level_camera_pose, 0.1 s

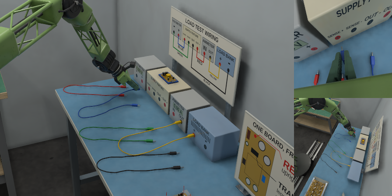R -27 967 1761, 66 73 14, 22 0 -98, 10. Base. Camera 1015, 1 50 87, 100 -2 0
R493742690566573514522500402010 B500500500

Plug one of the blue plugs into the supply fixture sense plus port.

R494741690563574524536500407000
